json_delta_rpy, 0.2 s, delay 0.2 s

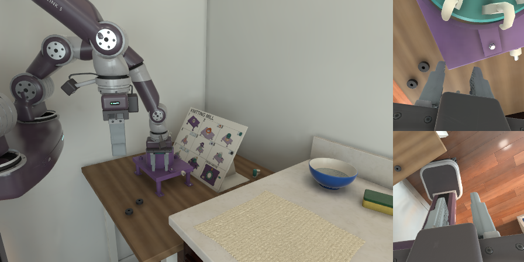R 329 -234 377, 0 0 -100, 1 -100 0, 36. L 466 150 125, 0 4 -100, 98 -18 -1, 40. Base. Camera 345 -807 599, 26 91 -32, 96 -27 1

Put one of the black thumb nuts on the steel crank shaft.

{"left": {"position": {"x": -27.2, "y": -14.5, "z": -23.7}, "rotation": {"roll": -3.5, "pitch": 1.9, "yaw": -20.0}}}
